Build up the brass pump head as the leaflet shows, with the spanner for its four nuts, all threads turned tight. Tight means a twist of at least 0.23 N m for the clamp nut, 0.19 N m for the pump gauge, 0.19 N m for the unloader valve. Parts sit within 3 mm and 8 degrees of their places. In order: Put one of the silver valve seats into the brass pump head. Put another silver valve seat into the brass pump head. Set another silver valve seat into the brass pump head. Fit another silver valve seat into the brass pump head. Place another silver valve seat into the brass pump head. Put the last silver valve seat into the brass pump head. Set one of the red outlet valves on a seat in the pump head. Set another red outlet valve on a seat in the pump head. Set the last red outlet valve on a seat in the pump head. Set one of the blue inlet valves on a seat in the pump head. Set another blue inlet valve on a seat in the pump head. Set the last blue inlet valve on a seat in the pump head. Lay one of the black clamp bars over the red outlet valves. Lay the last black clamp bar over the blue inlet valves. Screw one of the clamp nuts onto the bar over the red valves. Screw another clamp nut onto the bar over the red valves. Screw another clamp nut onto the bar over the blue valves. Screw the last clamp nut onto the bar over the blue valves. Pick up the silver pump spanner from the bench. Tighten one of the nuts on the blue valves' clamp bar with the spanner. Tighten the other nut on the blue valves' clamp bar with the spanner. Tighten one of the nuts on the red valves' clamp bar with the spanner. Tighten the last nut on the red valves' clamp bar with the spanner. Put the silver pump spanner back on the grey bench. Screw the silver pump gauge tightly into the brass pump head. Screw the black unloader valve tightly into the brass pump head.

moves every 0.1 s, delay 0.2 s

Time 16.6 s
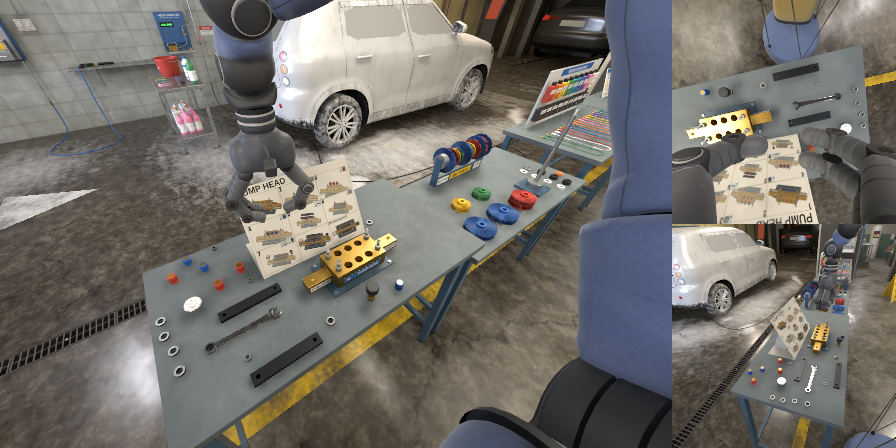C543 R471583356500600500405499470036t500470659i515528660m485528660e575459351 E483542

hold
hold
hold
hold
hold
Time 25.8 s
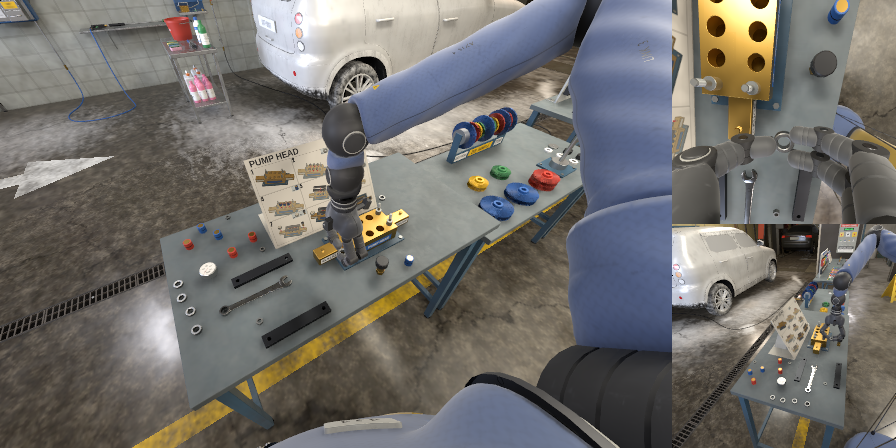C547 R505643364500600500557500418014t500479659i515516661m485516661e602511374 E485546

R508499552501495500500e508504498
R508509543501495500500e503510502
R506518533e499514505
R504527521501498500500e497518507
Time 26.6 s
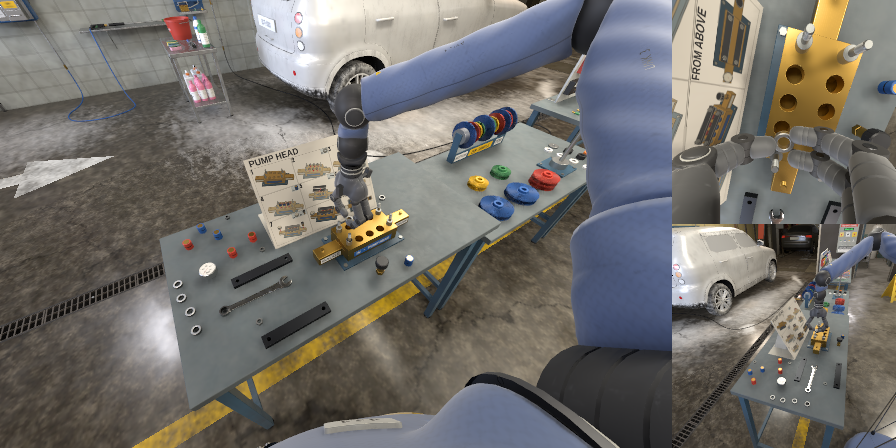C547 R511649397500600499566499425014t500479659i515516661m485516661e605515374 E485546

hold
hold
hold
Rm500491494
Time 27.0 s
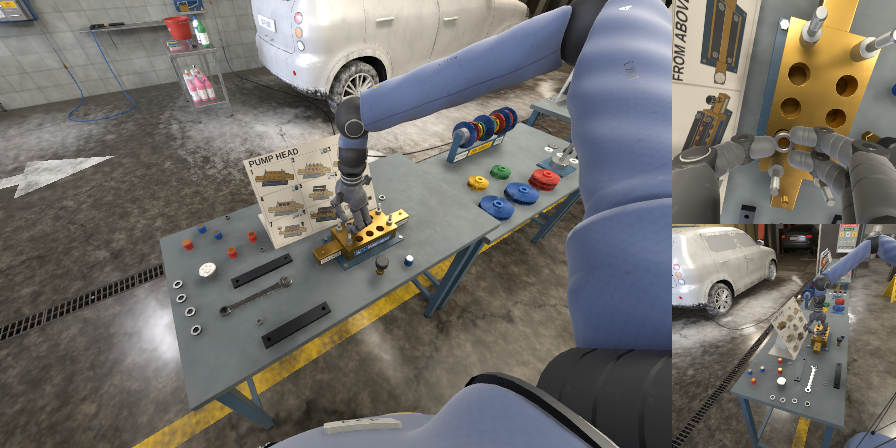C547 R511655397500600499566500425014t500479659i515516661m485516661e604519375 E485546

hold
hold
hold
hold
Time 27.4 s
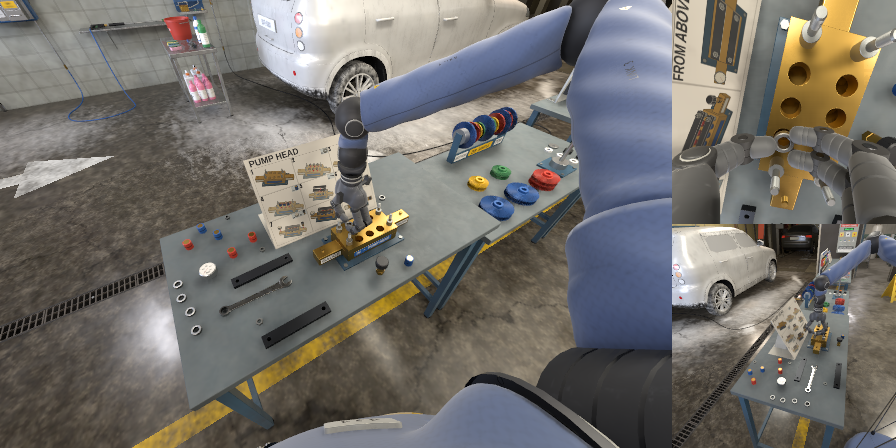C547 R511655397500600500566500425014t500479659i515515661m485515661e604519375 E485546

R499500499
R499502499
R499502499
R499501499
R499501499
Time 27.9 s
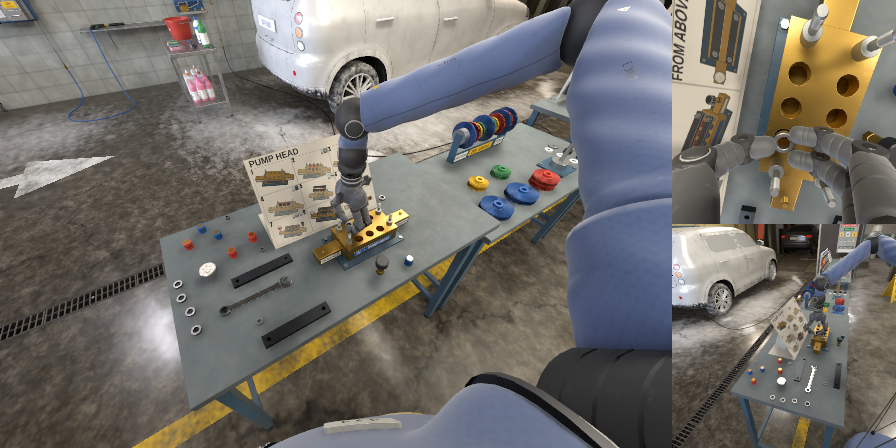C547 R511655397500600500566500425014t500479659i515515661m485515661e604519375 E485546

hold
hold
R499499499
hold
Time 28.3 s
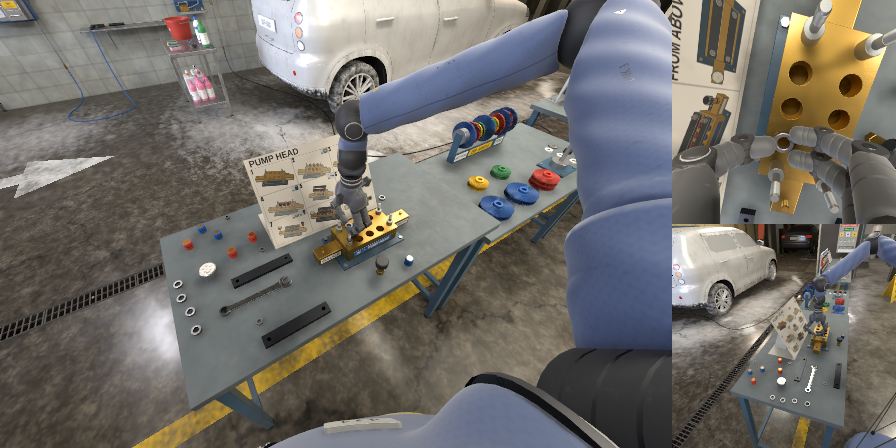C547 R511656397500600499566500425014t500479659i515515661m485515661e604520375 E485546

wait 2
R499499499
R499500499
hold
R500500499t500508496i500493497m500493497
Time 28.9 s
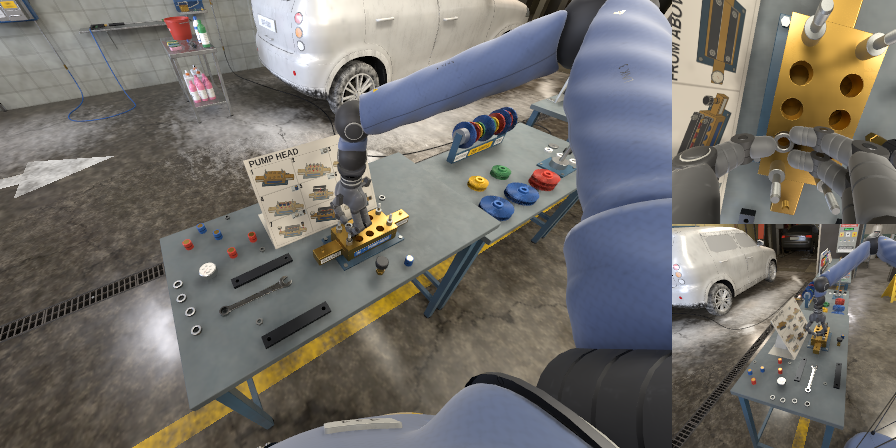C547 R511657397500600499566500425014t500479659i515515661m485515661e604520375 E485546

Rt500503499i500498499m500498499
Rt500499500i500501500m500501500
Rt500498500i500502500m500502500
Rt500496500i500504500m500504500
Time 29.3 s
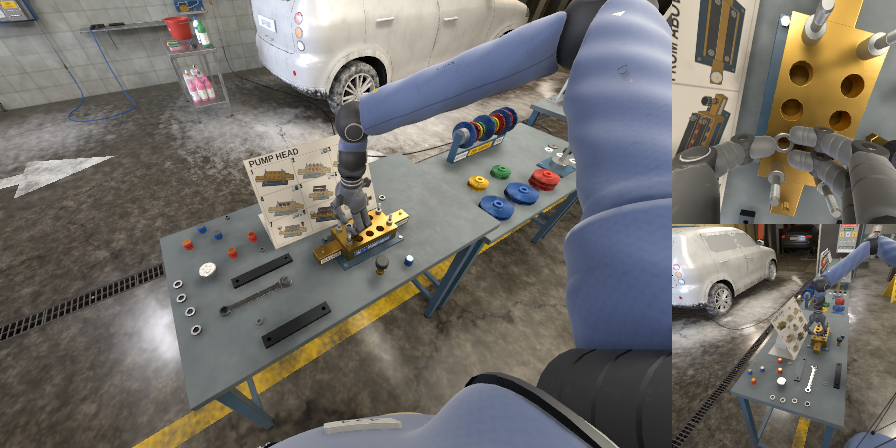C547 R511657398500600500566500425014t500479659i515515661m485515661e604520376 E485546

Rt500495500i500505500m500505500
R499498498t500495500i500506500m500506500
Rt500496500
Rt500500499m500502499
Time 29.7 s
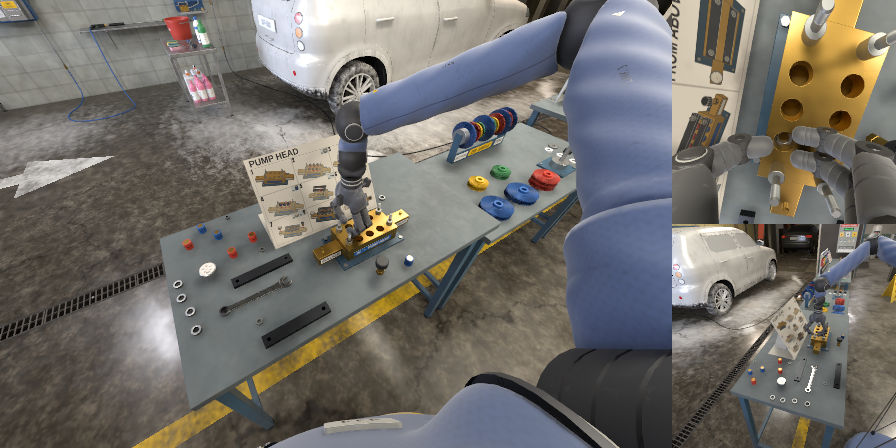C547 R511657398500600500566500425022t500475659i515519661m485519661e604520376 E485546

R499499499t500502499i500501499
hold
Rt500502500
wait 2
R499492499
R500484500t500496500i500504500m500505500
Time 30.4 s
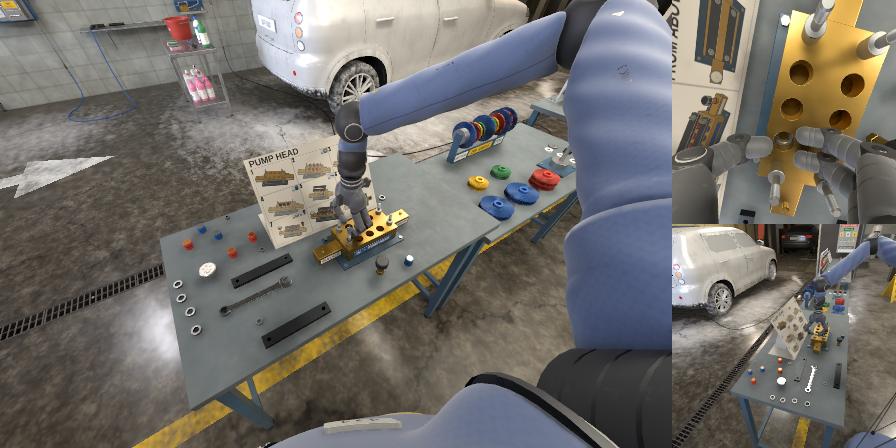C547 R511657397500600499566500425024t500476658i515523660m485522660e604520376 E485546

R503480504t500494500i500506500m500506500
R508480510501502499500e508488494
R514479521501504499500
R519477531500506500500
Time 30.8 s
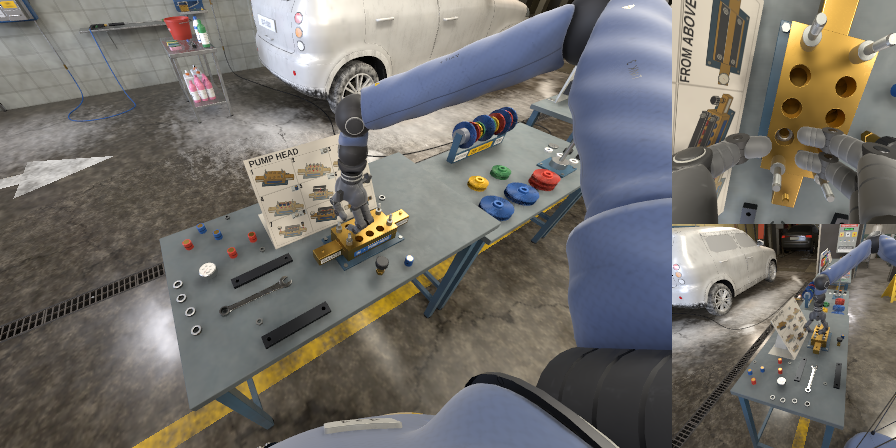C547 R511652398500600500566500425030t500473658i515525660m485525660e605518374 E485546

R524478538499507500500
R527477542500508500500
R528477543501508499500e508493494
R528477544501508499500e505493495
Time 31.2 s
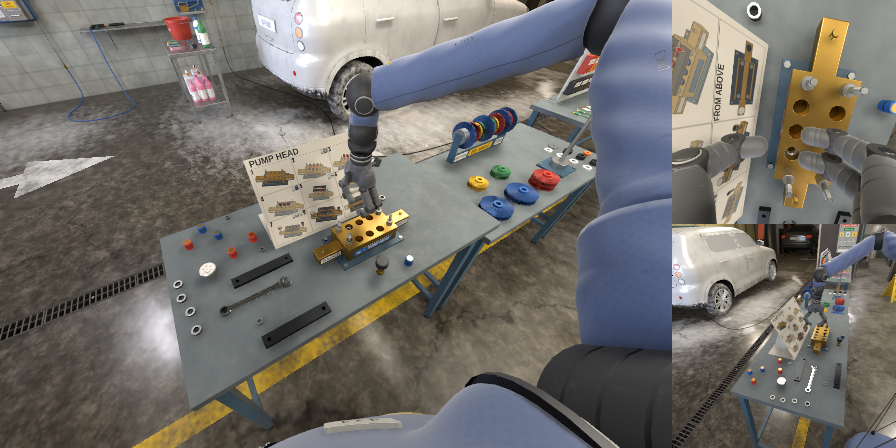C547 R519644410500600500560500420036t500470658i515529660m485528660e610514371 E485546

R527477543501508499500e502494497
R527478542500508500500e501496498
R525479539501508500500
R523482535501507499500
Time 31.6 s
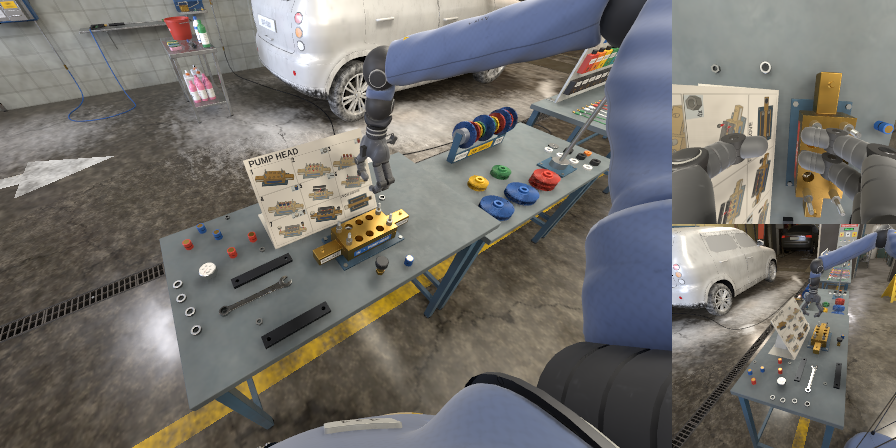C547 R531635429500600500550500413036t500470658i515529660m485528660e613511368 E485546

R518491528501505499500
R514502523501504499500
R511518517501504499500
R509530514
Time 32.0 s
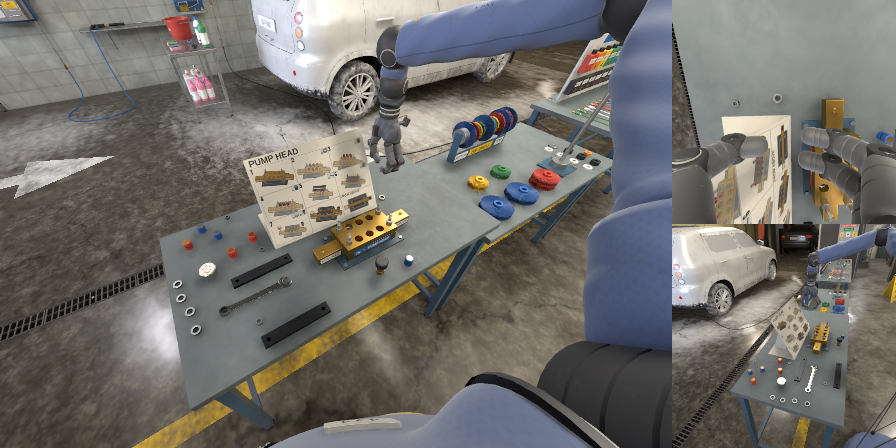C547 R541628444500600499541500409036t500470658i515529660m485528660e613509368 E485546

R506543510501502500500
R504548506e500539511
R502545502501501500500e500539510
R501536500
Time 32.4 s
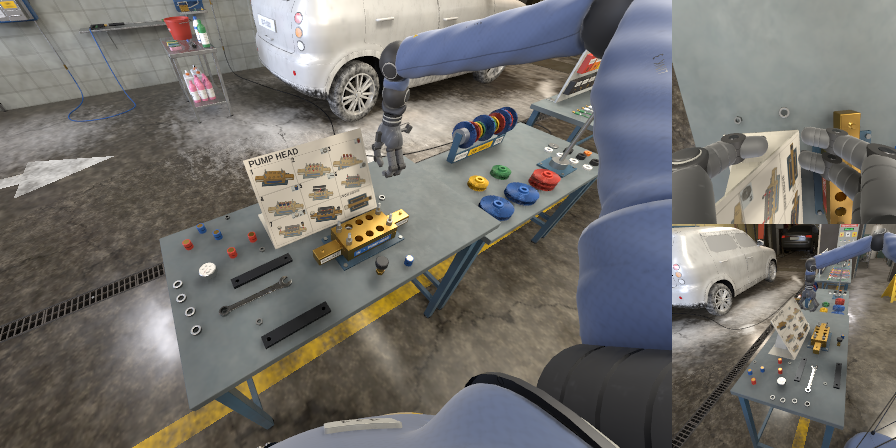C547 R545640451500600499537499407036t500470658i515529660m485528660e611517371 E485546

R500524499
R499514498
R499506498
hold
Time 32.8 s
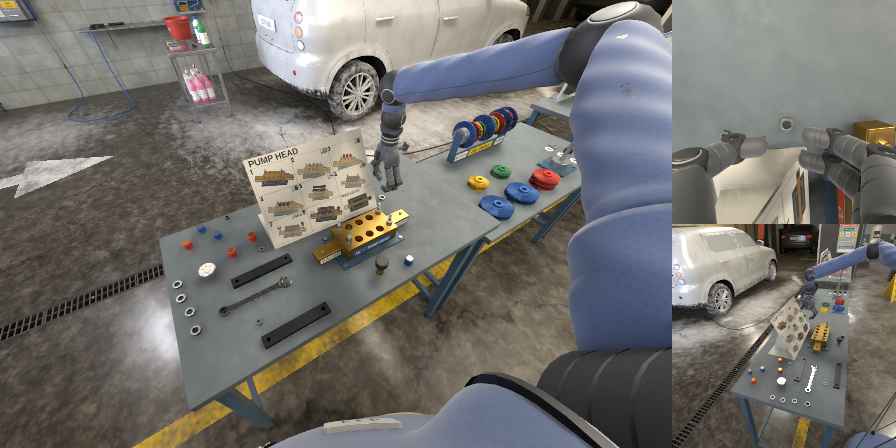C547 R546657451500600500537500407036t500470658i515529660m485528660e611528374 E485546

hold
hold
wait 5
R500504499
R500511499
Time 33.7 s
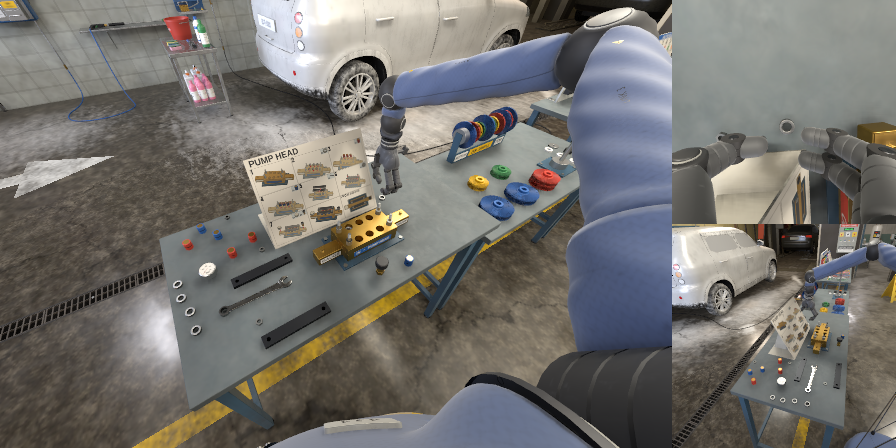C547 R546659451500600500537500407036t500470658i515529660m485528660e611529374 E485546

R501519499
R501523499500501500500
R500523499e496522505
R499519499e500524503
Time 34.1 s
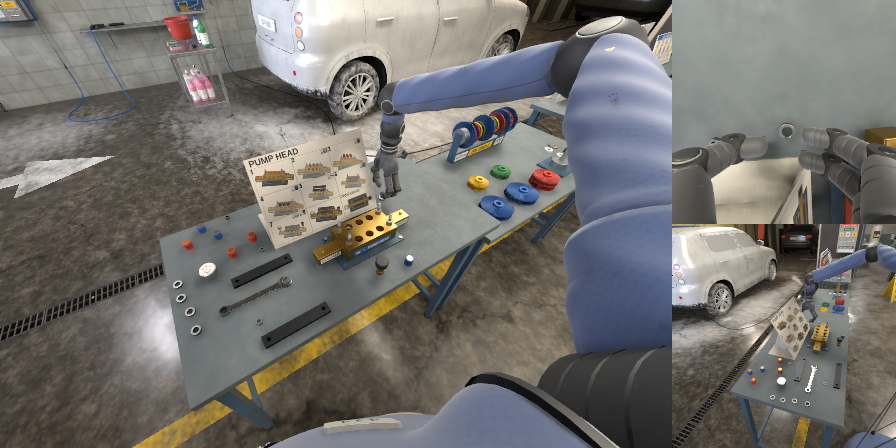C547 R546665452500600500537500407036t500470658i515529660m485528660e611532375 E485546

R500514498e499522503
R500509498
R499503499
hold
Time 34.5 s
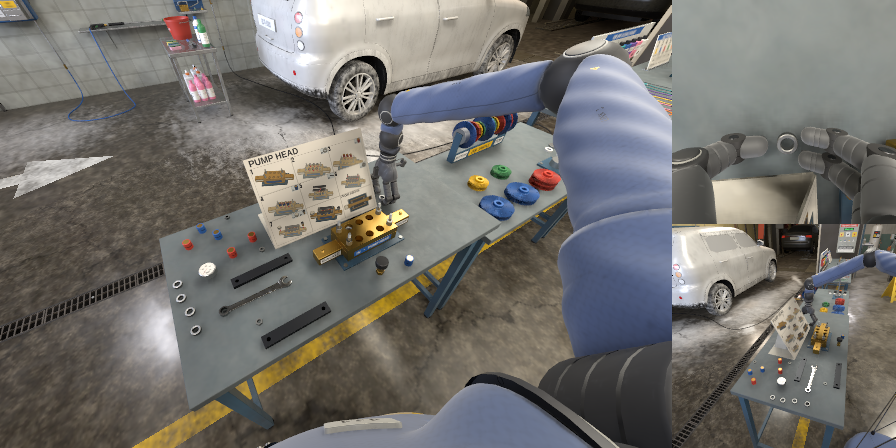C547 R546673452500600500536500407036t500470658i515529660m485528660e611540376 E485546

hold
hold
Rm500501501
Ri500500501
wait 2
R500496499
R500493499t500504500i500496500m500497500
R500493499t500505500i500495500m500495500
